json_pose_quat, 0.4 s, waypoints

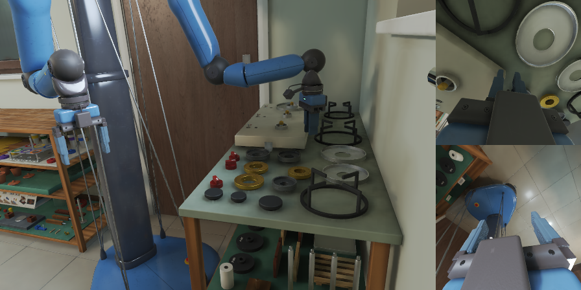R 215 -220 129, 0 0 -100, 0 -100 0, 94. L 481 424 77, 0 1 -100, 83 -56 -1, 22. Base. Camera 1010 -464 384, -71 63 -32, 68 73 -7
{"right": {"position": [0.215, -0.220, 0.129], "rotation": [0.000, 1.000, 0.000, 0.000], "gripper": 0.094}, "left": {"position": [0.481, 0.424, 0.077], "rotation": [0.005, -0.882, -0.471, 0.000], "gripper": 0.022}, "base": [0.000, 0.000, 0.000]}

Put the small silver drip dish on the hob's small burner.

{"left": {"position": [0.603, 0.324, 0.049], "rotation": [0.002, -0.787, -0.617, 0.000]}}
